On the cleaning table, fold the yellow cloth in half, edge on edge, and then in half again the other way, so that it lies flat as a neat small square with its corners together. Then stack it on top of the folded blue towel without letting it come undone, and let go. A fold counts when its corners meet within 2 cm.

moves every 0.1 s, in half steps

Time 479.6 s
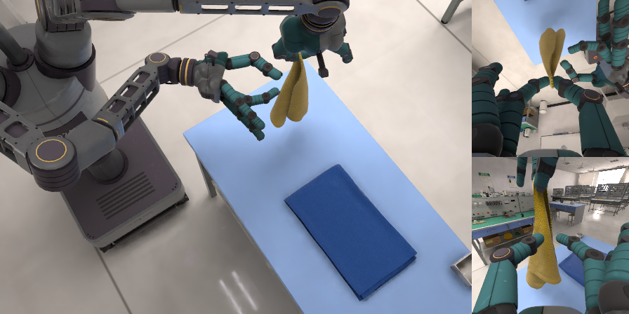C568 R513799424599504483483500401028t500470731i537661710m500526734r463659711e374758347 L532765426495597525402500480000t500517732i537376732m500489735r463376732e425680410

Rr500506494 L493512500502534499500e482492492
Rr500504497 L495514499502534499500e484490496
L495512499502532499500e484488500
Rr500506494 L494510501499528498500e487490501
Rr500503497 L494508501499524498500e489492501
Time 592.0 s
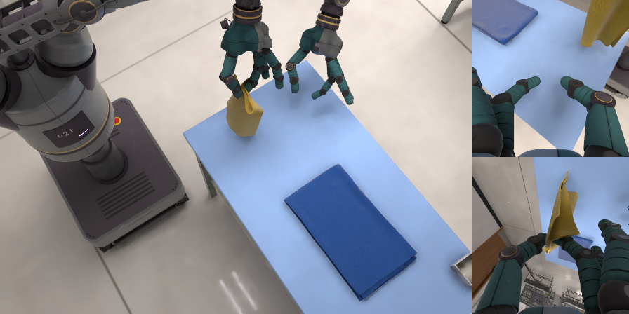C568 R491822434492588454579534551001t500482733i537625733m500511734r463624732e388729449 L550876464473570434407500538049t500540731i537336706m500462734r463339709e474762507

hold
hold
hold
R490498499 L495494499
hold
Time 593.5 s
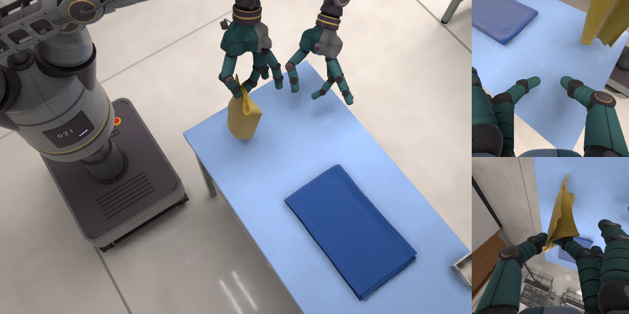C568 R490822434492589454579534551001t500482733i537625733m500511734r463624732e388728449 L550876463473570434407500538049t500540731i537336706m500462734r463339709e474762507

hold
hold
hold
hold
hold
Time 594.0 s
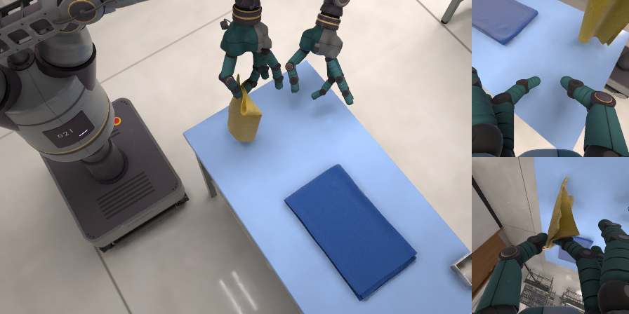C568 R490822434492589454579534551001t500482733i537625733m500511734r463624732e388728449 L550876463473570434407500538049t500540731i537336706m500462734r463339709e474761507

hold
hold
hold
hold
hold
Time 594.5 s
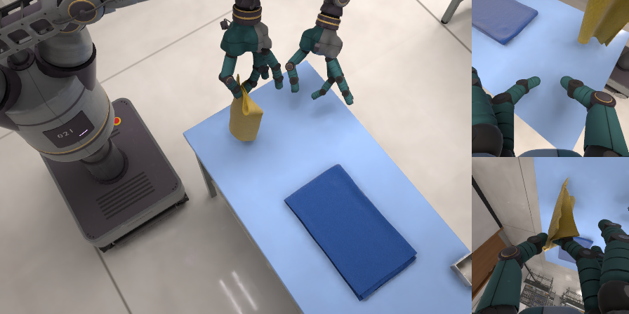C568 R490822434492589454579534551001t500482733i537625733m500511734r463624732e388728449 L550876463473570434407500538049t500540731i537336706m500462734r463339709e474761507

hold
hold
hold
hold
hold
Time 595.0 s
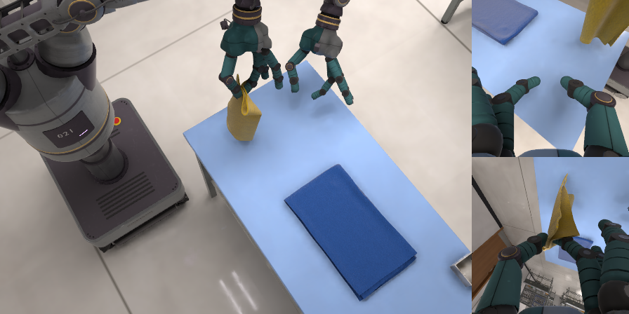C568 R490822435492589454579534551001t500482733i537625733m500511734r463624732e388728449 L550876463473570434407500538049t500540731i537336706m500462734r463339709e474761507

hold
hold
hold
hold
hold
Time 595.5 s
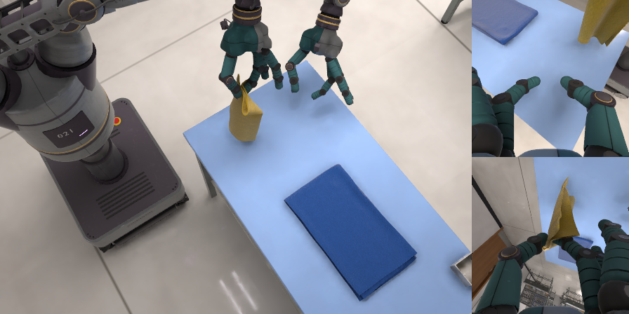C568 R490822434492589454579534551001t500482733i537625733m500511734r463624732e388728449 L550876463473570434407500538049t500540731i537336706m500462734r463339709e474762507

hold
hold
hold
hold
hold
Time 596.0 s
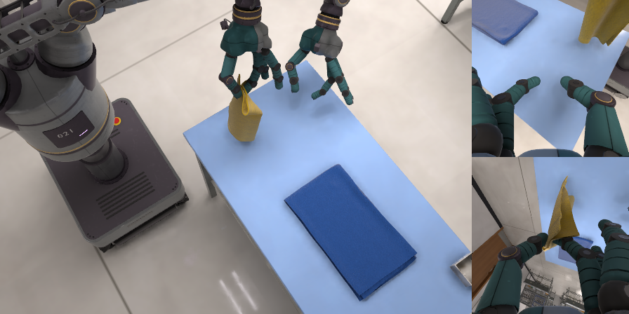C568 R490822434492589454579534551001t500482733i537625733m500511734r463624732e388728449 L550876463473570434407500538049t500540731i537336706m500462734r463339709e474761507

hold
hold
hold
hold
hold
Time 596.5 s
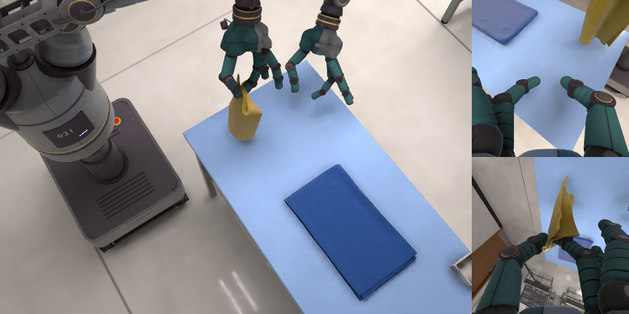C568 R490822435492589454579534551001t500482733i537625733m500511734r463624732e388728449 L550876463473570434407500538049t500540731i537336706m500462734r463339709e474761507

hold
hold
hold
hold
hold
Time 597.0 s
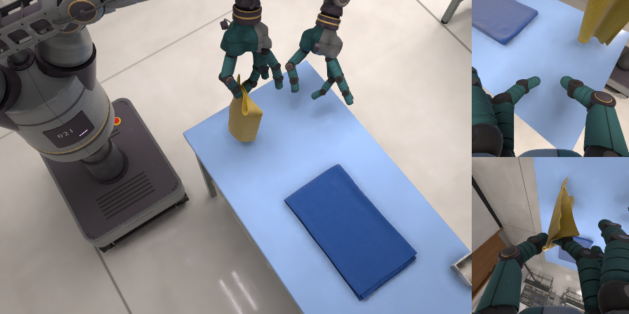C568 R490822434492589454579534551001t500482733i537625733m500511734r463624732e388728449 L550876463473570434407500538049t500540731i537336706m500462734r463339709e474762507

R489510497
R485524495
R478532490
R471530486501500497500
R468530484
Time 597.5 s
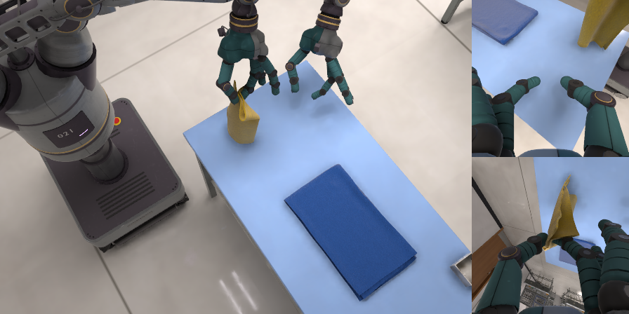C568 R488828433492588454579534551001t500482733i537625733m500511734r463624732e387723449 L550876463473570434407500538049t500540731i537336706m500462734r463339709e474762507

R465526483502500496500e487470505
R464528481502500496500
R464526481502500496500
R465528483503500498500
R467526482505500497500
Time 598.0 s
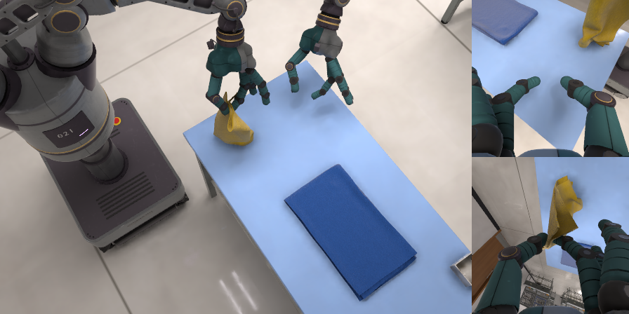C568 R479838427495589456580530551001t500482733i537625733m500511734r463624732e382712450 L550876463473570434407500538049t500540731i537336706m500462734r463339709e474762507

R467528482504500495500
R467528482503500494500
R465528483504500495500
R467528482504500495500
R467528482504500495500
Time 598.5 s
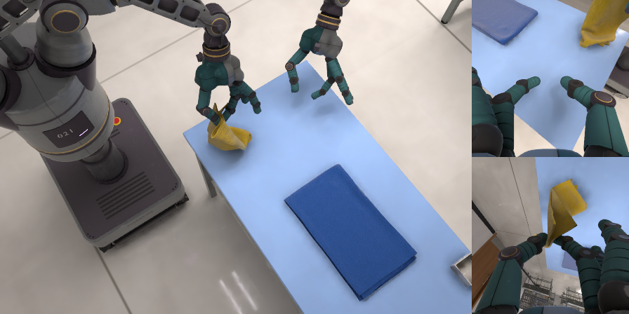C568 R472846423499591458582525552001t500482733i537625733m500511735r463624732e378703448 L550876463473570433407500538049t500540731i537336706m500462734r463339709e474762507

R467530482504500495500
R467528482505500493500
R464528481507500492500
R465528483507500492500
R467528482507500489500
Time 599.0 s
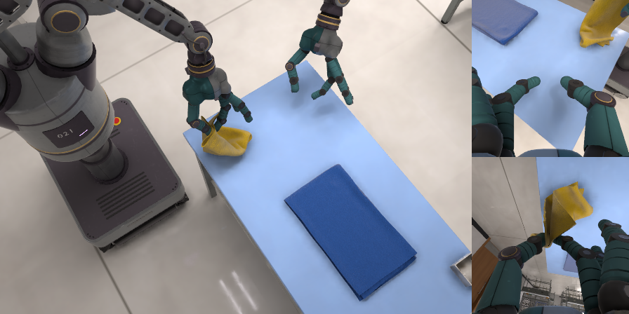C568 R463856417507593463583515553001t500482733i537625733m500511735r463624732e375697447 L550876463473570433407500538049t500540731i537336706m500462734r463339709e474762507

R465530483507500489500
R464528481507500489500
R469524483507500492500
R473520485506500494500
R484510493502500496500
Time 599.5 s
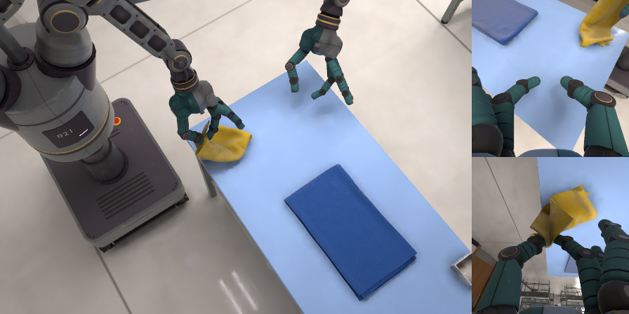C568 R456864412516594469584504554001t500482733i537625733m500512735r463624732e373694445 L550876463473570434407500538049t500540731i537336706m500462734r463339709e474762507

Rt500515494i500499500m500481492
R497496502t500514494m500483493
R498496501501502502500t500510496i500498500m500489496r500499500
R497496499i500499500
Ri500501500
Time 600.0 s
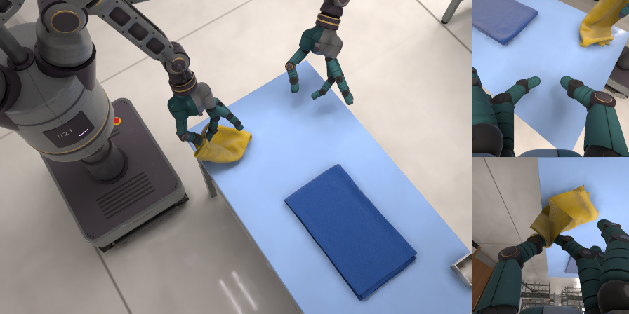C568 R455865412516594470584503554002t500482733i537622733m500512735r463623733e373693444 L550876463473570434407500538049t500540731i537336706m500462734r463339709e474762507

Rr500501500
hold
hold
R499496503
hold
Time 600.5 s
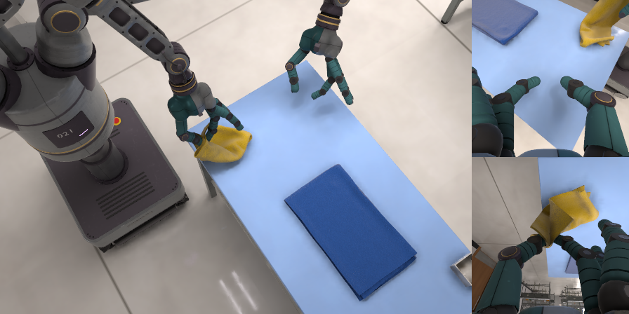C568 R455865412516594470584503554002t500482733i537624733m500512735r463624732e373693444 L550876463473570434407500538049t500540731i537336706m500462734r463339709e474762507

hold
hold
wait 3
R502496499500504500500 L480490505497498499500t500498500m500502500r500497497
R505494497502510499500 L462486510493494500500t500497500i500501501m500506499r500498498
R506494499503514498500 L445480520489490497500t500499500i500501500m500502500r500497497
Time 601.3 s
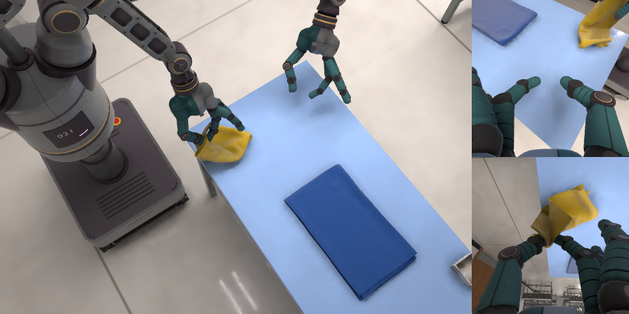C568 R456865412515594470586503551002t500482733i537624733m500512735r463624732e373694444 L546875464474568432407501536046t500539731i537336707m500464734r463339710e473757511

R508494498503514498500t500511496i500500499m500487495r500501500 L429474525485486495500t500497500i500501501m500505499r500497497
R507494496503514498500t500513495m500485494 L415468528484484496500t500500501i500499499m500499500r500495495
R509494495503514498500t500514494m500483492 L405466531479482496500i500495495r500494495
R510494497503514498500t500515494m500481492r500499500 L400466530479482496500i500497497m500498501
R510494497503514498500t500516493m500479491 L399468528477482497500i500497497r500496496
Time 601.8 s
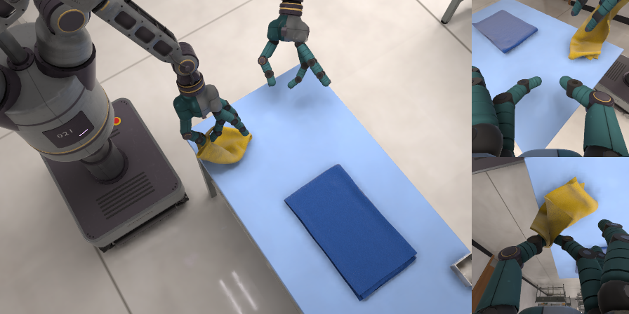C568 R459864411511595471592501538001t500482733i537624732m500512735r463625732e375696441 L525869471490558419403511520044t500538732i537339709m500465734r463336707e459734533

R510494497502514496500t500517492m500478490 L398468519477482497500
R510494497502516496500 L396472511479482496500i500495496
R510494497503516498500t500517493 L395476498478482494500
R509494495503514498500 L395480486478480494500i500498498
R509494495503514498500t500515494i500500501m500481492 L397484473480480493500
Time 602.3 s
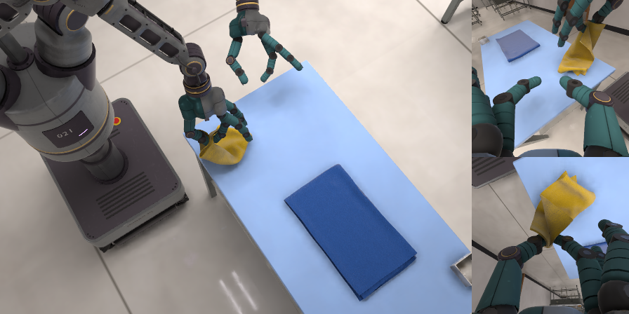C568 R462864410508596472597499525001t500482733i537624732m500512735r463624732e377699440 L498863471510543410402519498045t500538732i537335706m500465735r463335706e440725553

R510494497503514498500t500516493m500479491 L400486463483480491500
R510494497503514498500t500517493m500478490 L406490452485480490500e457524545
R508494498503514498500 L408494444485480490500e487530521
R511494496502514496500 L411498440485482490500e510536506
R510494494503516498500 L412500439488482491500e519544501
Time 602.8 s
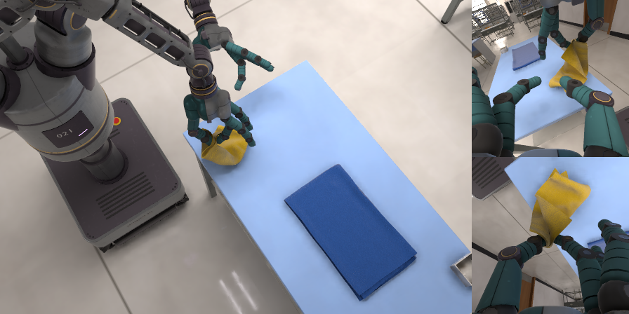C568 R465863409505596474599497511001t500482733i537624733m500512735r463624732e379701438 L474862458532529410407528476045t500538732i537336707m500465735r463335706e430729563

R510494497503516498500 L412500439488482491500e529562495
R510494497503514498500 L414498438488482491500e532576496
R508494498503512498500 L419500443491484492500e514588508
R507494496502512499500t500515494m500481492 L427500449492486493500e490596522
Rt500511496i500499500m500487495r500499500 L443498461493490495500e492582514
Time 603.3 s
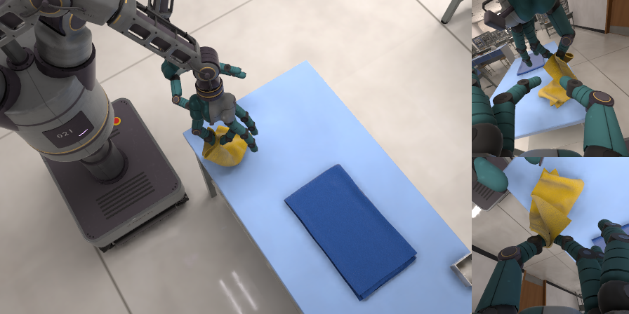C568 R468862408503597476600497499001t500482733i537624733m500512735r463624732e381704436 L455862444550519415416534458045t500538732i537336707m500465735r463335706e431751567

Rt500510496m500488495 L458498471494494497500e513558495
Rm500489496 L477498483e524528486
Rt500510496r500501500
R498494501499502498500i500501499
L498496501
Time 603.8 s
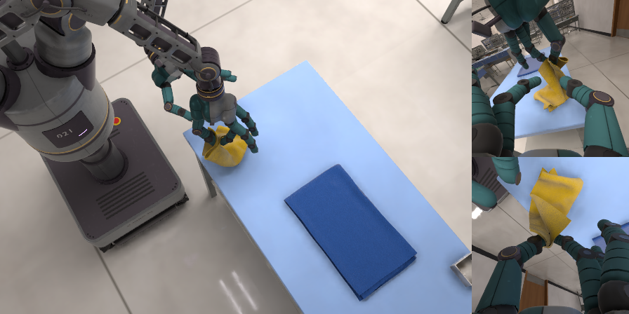C568 R469862408503597476600496496002t500482733i537623733m500512735r463624732e381704436 L448863439555514417419534452045t500538732i537336707m500465735r463335706e432760567

hold
hold
hold
L498498501
hold
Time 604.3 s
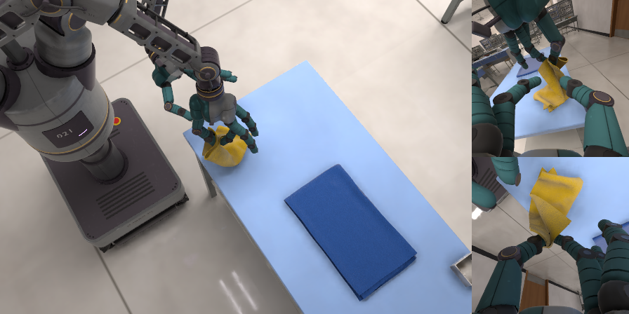C568 R469862408503597475600496496002t500482733i537624732m500512735r463624732e381704436 L449863439554514417418534453045t500538732i537336707m500465735r463335706e433759566

L498498501
hold
hold
hold
hold
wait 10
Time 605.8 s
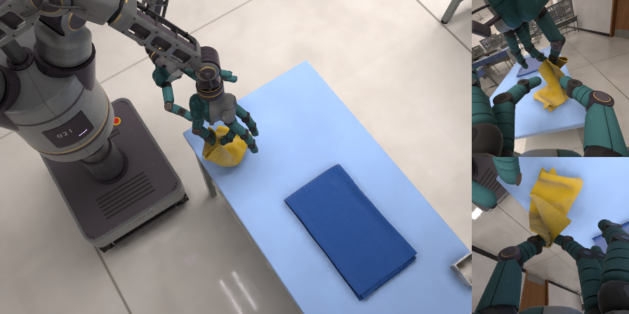C568 R469862408503597475600496496002t500482733i537624732m500512735r463624732e381704436 L449863439554514417418534453045t500538732i537336707m500465735r463335706e433759566

L494500494498496501500t500497500m500502500
L493502488498490501500t500497499m500503499r500501501
L490504483499486503500t500493498i500505504m500510497r500505505e496550500
L490504483498484504500t500499500i500500499m500501500r500500501e502552496
L492506482498486504500t500494498i500503503m500507498r500504503e503552494
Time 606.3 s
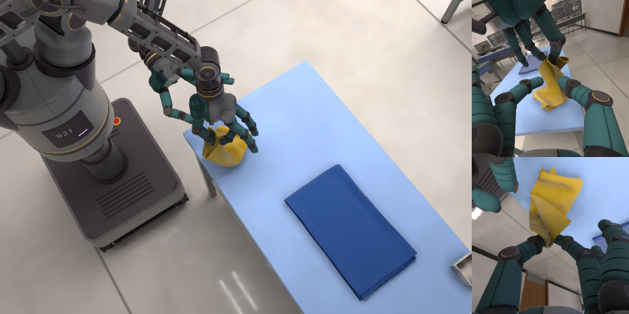C568 R469862408503597475600496496002t500482733i537624732m500512735r463624732e381704436 L448864436561514422422532446034t500534731i537339709m500471733r463337708e432769567

L490508483498486504500t500500501i500497497m500498502r500498498e504556491
L489506481498486504500t500497499i500501501m500505499r500499499e508556486
L491506480498484504500t500492498i500505505m500512497r500500499e507562484
L491506480498484504500t500501501i500496496m500498501r500494494e506562483
R498496501501500502500 L489506481498484504500m500494502r500494494e507562480
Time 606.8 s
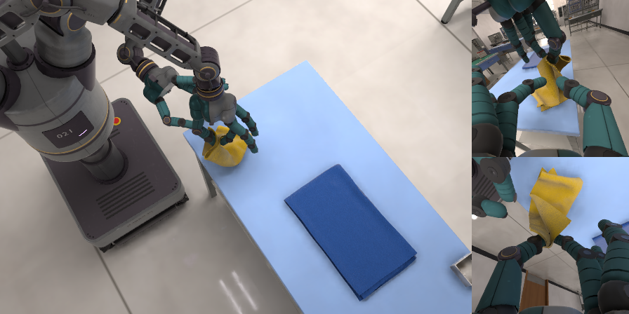C568 R469862408503597475600496496002t500482733i537624732m500512735r463624732e381704436 L446867431570515431430528435022t500529730i537342712m500478732r463344714e433785563

R498496501 L489504481498486504500i500494495r500496496e505560476
Rm500488495 L492506482499486505500r500496496e501560477
L492506482499484505500t500501500r500496497e501564474
L491506480498484504500r500495496e508566466
L493506479498486504500e535560436
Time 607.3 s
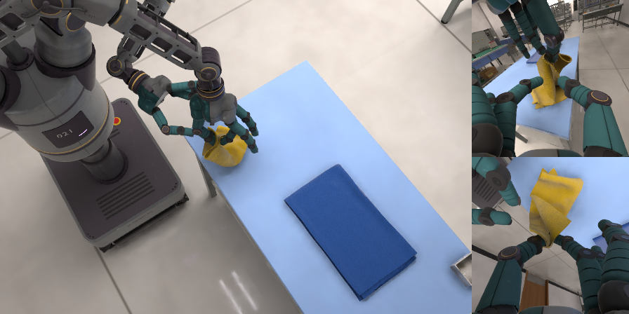C568 R469862408502597476600497496002t500482733i537624732m500512735r463624732e381704436 L445869426579516441438524425035t500533732i537336706m500470734r463343713e434803556

L494508478498486504500r500494494e561554410
L506508474499486503500r500494495e549550417
R497496499 L517508469498488501500r500494495e529540437
L525506472498492501500e521520460
L530504476r500497497
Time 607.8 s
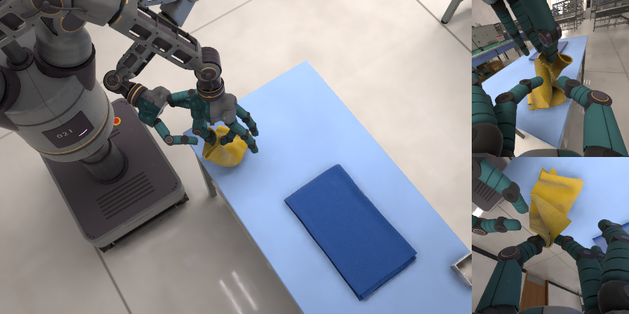C568 R469862408502597476600497496002t500482733i537624732m500512735r463624732e381704436 L448872420584517449446521418035t500533732i537336707m500470735r463337707e444814538

L534504478
L534504478
L532502479
L528502484
R497496502 L514500492
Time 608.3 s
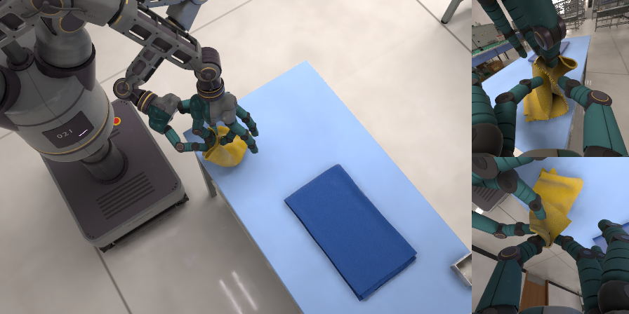C568 R469862408502597476600497496002t500482733i537624732m500512735r463624732e381704436 L458874414584517449446521418035t500533732i537336707m500470735r463336707e449812534

hold
hold
hold
L499496498
hold
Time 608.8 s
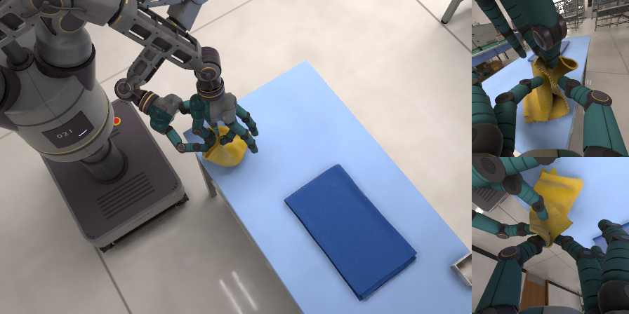C568 R469862408502597476600497496002t500482733i537624732m500512735r463624732e381704436 L458875413584517449446521418035t500533732i537336707m500470735r463336707e449811534

hold
L497496502
hold
hold
hold
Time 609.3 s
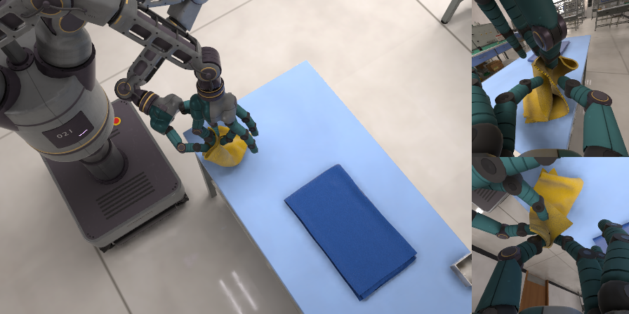C568 R469862408502597476600497496002t500482733i537624732m500512735r463624732e381704436 L458874413584517449446521418035t500533732i537336707m500470735r463336707e449811534

hold
hold
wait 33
L497488499
L497482499
L497478499e501490506
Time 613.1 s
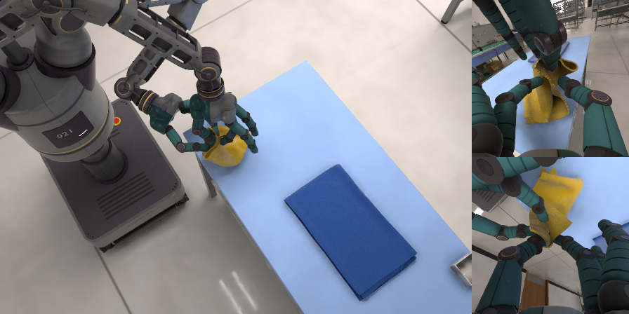C568 R469862408502597476600497496002t500482733i537624732m500512735r463624732e381704436 L458872413584517449446521418035t500533732i537336707m500470735r463336707e450811534

L499478498e500490507
L499478498
L497478499
hold
L498492501
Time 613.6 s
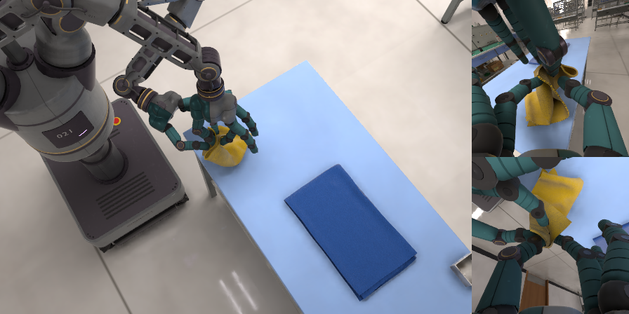C568 R469862408502597476600497496002t500482733i537624732m500512735r463624732e381704436 L459869413584518449446521418035t500533732i537336707m500470735r463336707e450808535

hold
Lt500495500m500505500
hold
Lt500495500m500505500
Lt500495500m500505500
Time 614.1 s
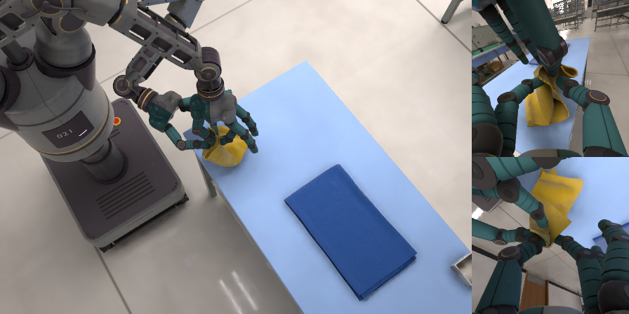C568 R469862408502597476600497496002t500482733i537624732m500512735r463624732e381704436 L459868413584517449446521418025t500528732i537336707m500475735r463336707e450808535

Lt500495500m500505500
Rm500489496 Lt500495500m500505500
Lt500495500m500505500
Lt500495500m500505500
Lt500495500m500505500
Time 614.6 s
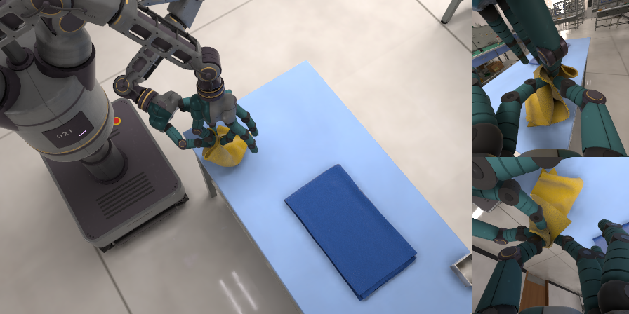C568 R469862408502597476600497496002t500482733i537624732m500512735r463624732e381704436 L459868413584517449446521418010t500521732i537336707m500482735r463336707e450808535

Lt500495500m500505500
Lt500495500m500505500
Lt500495500m500505500
Lt500495500m500506500
Lt500498500m500507500
Lt500498499m500503498
Lt500492497i500502502m500511495r500504503
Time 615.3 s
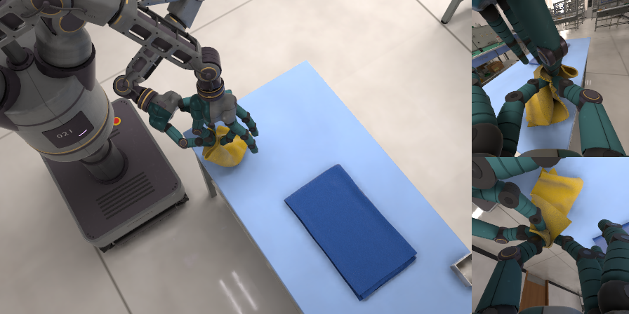C568 R469862408502597476600497496002t500482733i537624732m500512735r463624732e381704436 L459868413584517449446521418002t500517733i537336707m500487736r463336707e450808535

Lt500491497i500506505m500511495r500509508
Li500509507m500511496r500510508
Li500508507r500510508
Li500510508r500509506
Li500509507r500509506
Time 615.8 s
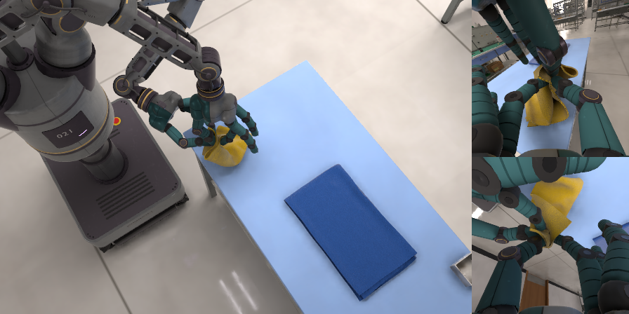C568 R469862408502597476600497496002t500482733i537624732m500512735r463624732e381704436 L459868413584517449446521418001t500516733i537348717m500487736r463351718e450808535

Lt500493497i500503502r500508505
Li500501501r500506504
Li500502501
Li500502501
Li500499499
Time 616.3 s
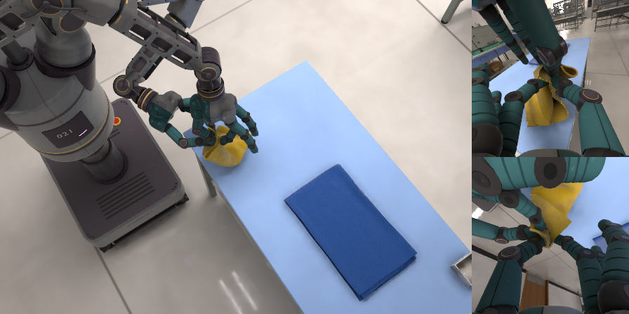C568 R469862408502597476600497496002t500482733i537624732m500512735r463624732e381704436 L459868413584517449446521418001t500516733i537353720m500487736r463358723e450808535

Li500502501
Li500504502
hold
Li500504502
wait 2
R500496500t500508496i500504498m500490496r500504498
R503496501t500506497i500517491m500495497r500519490
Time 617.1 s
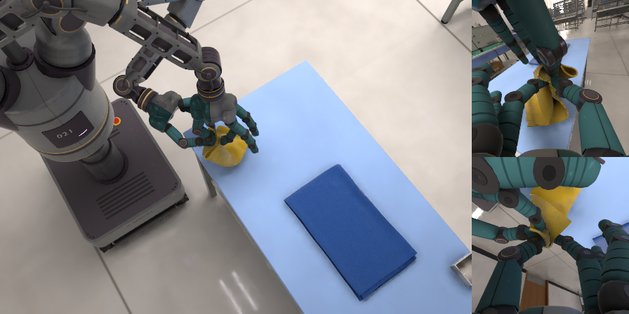C568 R469862408502597476600497496002t500482733i537626731m500512735r463626731e381704436 L459868413584517449446521418001t500516733i537358723m500487736r463358723e450808535

R504496500t500498498i500530483m500505499r500528484
R507494500t500501499i500528483m500502500r500523486 Li500501501r500501501
R509492500t500495499i500519487m500507500r500521485 Lt500492497i500504503m500513495r500504503
R507490500t500498499i500513489m500505500r500515488 Lt500491497i500507504m500514495r500507504
R504488500t500492499m500510500 Lt500490496i500509505m500515494r500507504
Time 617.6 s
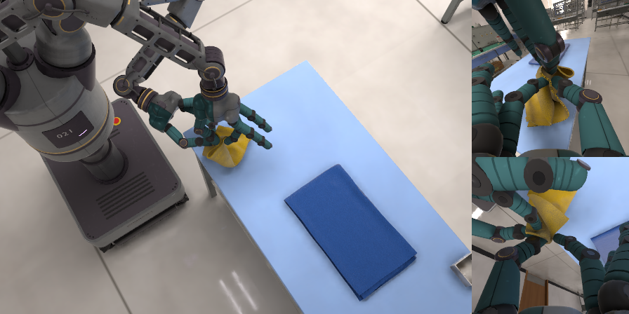C568 R471861408502597476600497496013t500478732i537661709m500519734r463661709e382705435 L459868413584517449446521418001t500516733i537363726m500487736r463363726e450808535

R504486500t500490500m500510500 Li500508504m500516494r500507503
R504480500t500492500m500507500 Lt500489496i500508504m500517493r500508504
R502474499e496498509 Li500507503r500508504
R500466500t500499500e495494507 Lt500488495m500518492r500506503
R500460500t500497500m500503500 Li500504502r500505502
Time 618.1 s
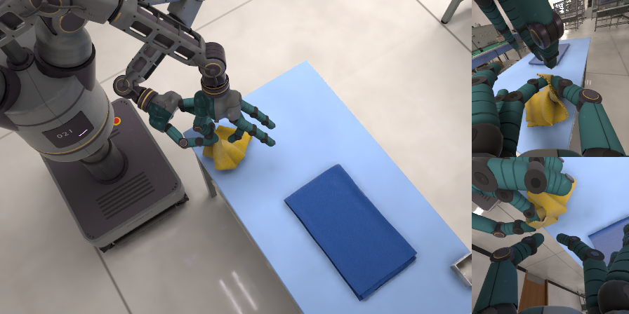C568 R473855408502597476600496496030t500470732i537664706m500528735r463664707e381703436 L459868413584517449446521418000t500516733i537373731m500487736r463373731e450809535

R502450492t500492500m500508500 Lm500519492
R502442480t500493500
R501428465502504496500 Lt500487495
R495422455505508493500 Lm500520491
R484432447512512489500 Lt500487494m500521491
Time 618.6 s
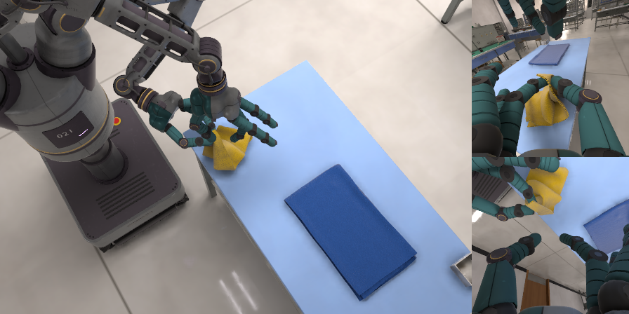C568 R474839400506597478599492492044t500463732i537664706m500535735r463664707e375693430 L459868413584517449446521418000t500516733i537375732m500487736r463376732e450808535

R476454447516518484500
R471476450518522483500 Lt500486494
R469488458517520481500 Lm500522490
R468494461517520481500
R468494461519520480500 Lt500485494m500523490
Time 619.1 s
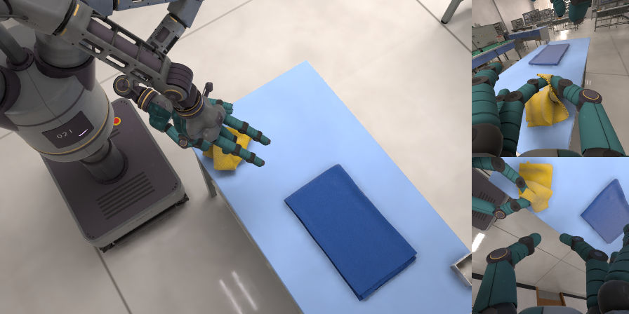C568 R468834389519598490594479474045t500462732i537664706m500535735r463664707e364679413 L459868413584517449446521418000t500516733i537375732m500487736r463376732e450808535

R469494458520520482500
R469494458520520482500 Lt500485493m500524489
R468496461520520482500 Lt500484493
R467496459520520482500 Lm500525489
R467496459520520482500 Lm500525488
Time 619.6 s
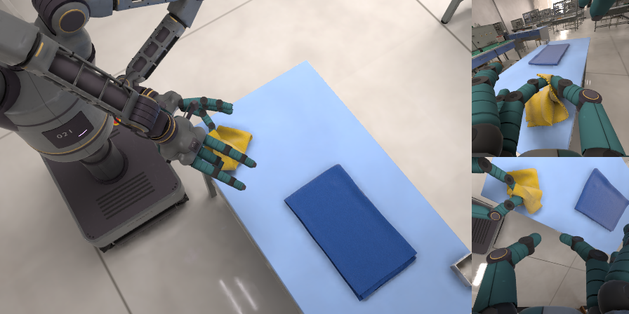C568 R461834378536593500582468452045t500462732i537664706m500535735r463664707e352671392 L459868413584517449446521418000t500515733i537375732m500487736r463376732e450808535

R470496460519520480500 L499496498m500526488
R470496460519520480500 L509492492502500503500t500483493
R471496461520518482500 L522486485503504505500t500483492m500527487
R473496465520516482500 L532480479504506507500t500482492m500528487
R475498468518516483500 L539478475503508510500e534422499
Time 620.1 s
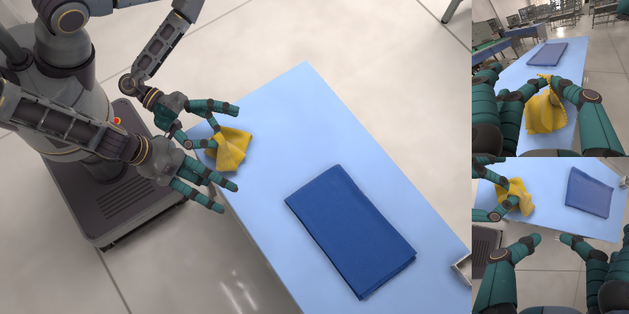C568 R454833366554584506564464432045t500462732i537664706m500536735r463664707e337672364 L464866409582522446443520420000t500515733i537375732m500487736r463376732e454801534

R475500473516514484500 L542476473504510511500e533410497
R475502477518514483500 L546474471507510512500e534400492
R475504480518516483500 L549470469507510512500e535386489
R471508482519516480500e437566389 L554468465506512515500e533374481
R472512488519518477500e435578390 L557464463506512515500e528362477
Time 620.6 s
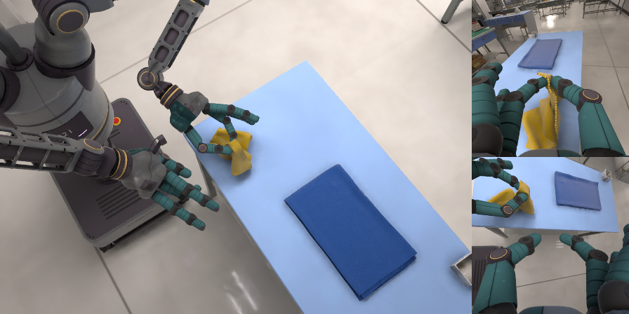C568 R448835360567574506546466418045t500462732i537664706m500536735r463664707e322682339 L479860400573534441433515427000t500515733i537375732m500487736r463376732e463773531

R472518495521518476500e435594390 L556456461509510516500e522356469
R473520497519518477500 L550450462509508516500e515356462
R479512500515512482500 L533458472507506512500e505392469
R487506501512506489500 L516472484504502507500
R492506502508502493500 L506482494502500503500
